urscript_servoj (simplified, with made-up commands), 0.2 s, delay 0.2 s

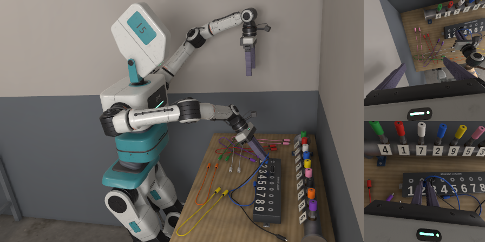R joints 98 -5 -116 73 -112 66 -84, 606 46 881, 58 -8 -81, -12 -99 0, 12. L joints 141 28 -134 52 133 -106 13, 517 323 1216, 0 0 -100, 0 -100 0, 128. Torso joints 343. Base. Camera 746 -1303 1659, -33 86 -39, 94 31 -11
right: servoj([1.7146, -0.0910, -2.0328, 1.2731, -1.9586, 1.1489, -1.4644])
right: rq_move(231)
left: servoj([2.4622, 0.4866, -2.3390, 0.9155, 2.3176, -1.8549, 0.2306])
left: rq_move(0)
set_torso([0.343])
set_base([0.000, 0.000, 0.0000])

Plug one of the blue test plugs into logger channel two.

right: servoj([1.7155, -0.0467, -2.1174, 1.3687, -2.1985, 1.0090, -1.4004])
right: rq_move(254)
